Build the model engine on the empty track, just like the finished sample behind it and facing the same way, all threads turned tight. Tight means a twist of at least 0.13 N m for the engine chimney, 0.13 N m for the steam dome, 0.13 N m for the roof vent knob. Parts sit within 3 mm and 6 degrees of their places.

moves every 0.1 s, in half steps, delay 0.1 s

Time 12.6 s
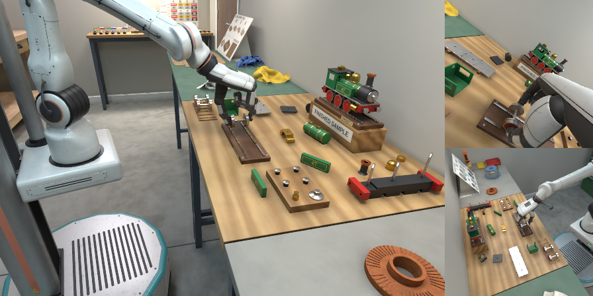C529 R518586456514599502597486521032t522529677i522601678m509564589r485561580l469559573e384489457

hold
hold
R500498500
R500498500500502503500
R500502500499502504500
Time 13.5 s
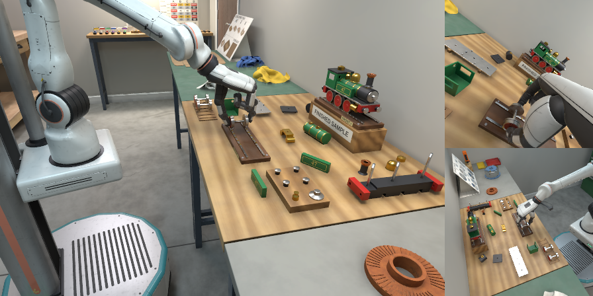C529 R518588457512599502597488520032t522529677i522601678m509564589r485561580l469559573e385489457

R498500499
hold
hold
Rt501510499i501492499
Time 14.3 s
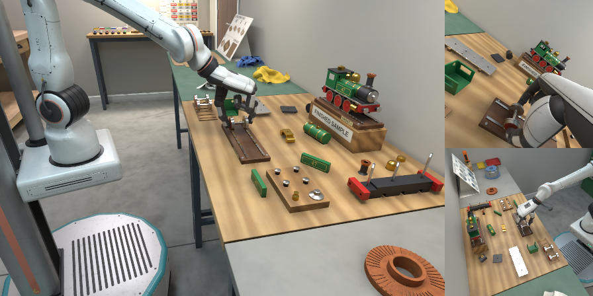C529 R518589456512599502597488520035t521527677i522603678m509564589r485561580l469559573e385489457

Rt500497500i500502500
Rt500492500i500509500m500498506r500499502l501498503
Rt500494500m500497510r500497509l500498504
Rm500498511l501497508
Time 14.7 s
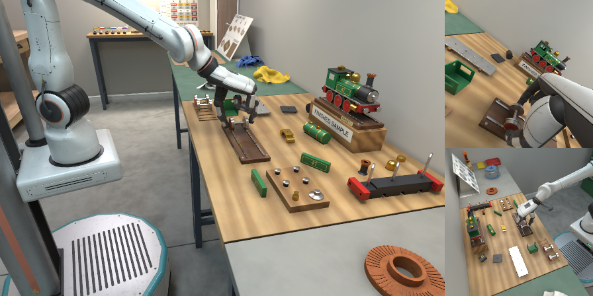C529 R518589456512599502597488520043t521521677i522609678m509562593r485559582l469558574e385489457

Ri499502500m500500509r500499504
Rm500501506r500500503l501500504
Rr500500503l501500503
R499490502m500500502
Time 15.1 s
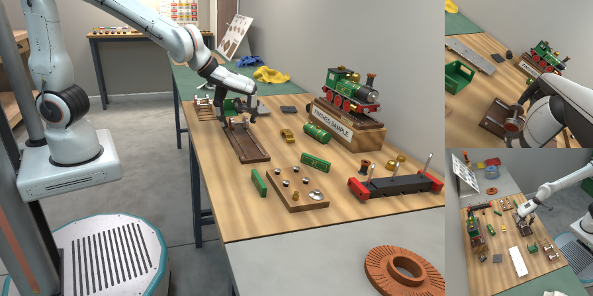C529 R518589456512599502597488520046t521519677i521612678m509562604r486558589l469556582e385489457

R499474502m500500501r500500503l500500502
R494462510l500500502
R484462526499500502500r500500502
R472472547499500504500
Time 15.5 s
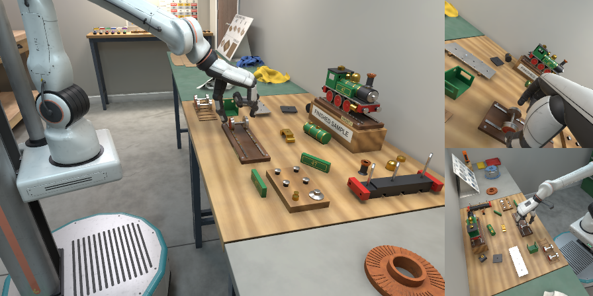C529 R517583458512599502597488520046t521519677i521612678m509562605r486558593l469556585e382489457

R459482568
R452490580501498506500
R449490585499498507500
R451492584499498507500
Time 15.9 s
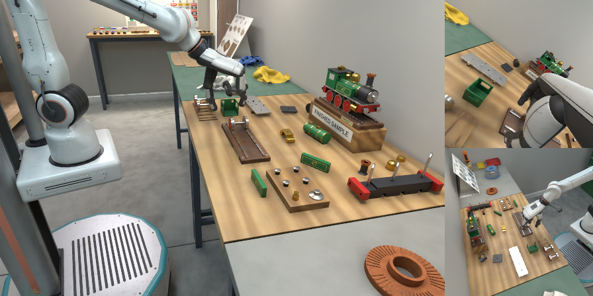C529 R508580473509600501597491520046t521519677i521613678m509562605r486558594l469556585e373489457

R451494584499500507500
R449498585499500507500
R454502584501498506500
R453508581502498507500
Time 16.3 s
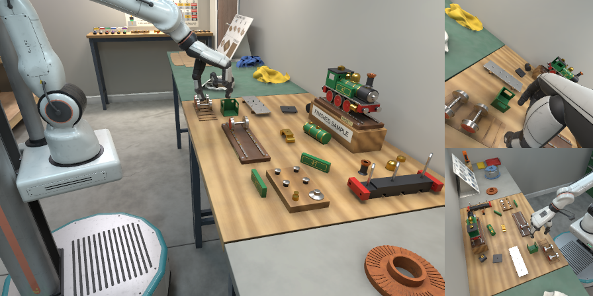C529 R497579492505600499598495521046t521519677i521613678m509562605r486558594l469556585e367490454

R457508573502498507500
R467514558
R478522536502500504500
R489522517502500504500
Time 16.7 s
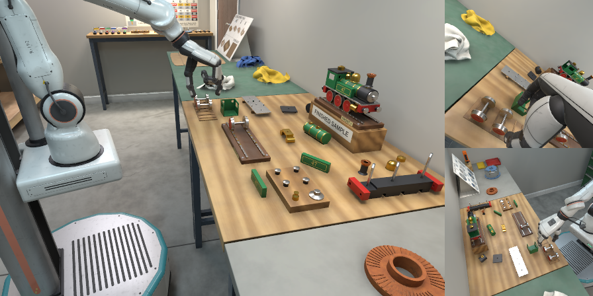C529 R488581506502600499598498521046t521519677i521613678m509562605r486558594l469556585e366490451

R496510505
hold
hold
hold
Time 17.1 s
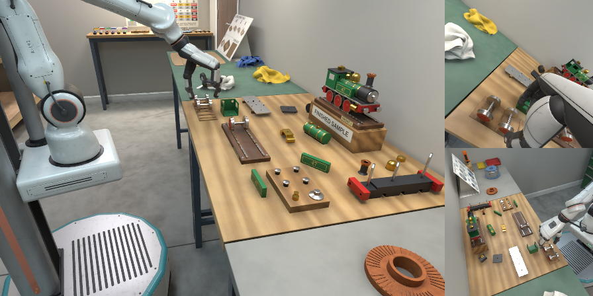C529 R487584507501600500598499521046t521519677i521613678m509562605r486558594l469556585e368490451

hold
R501500498
hold
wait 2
R500514497
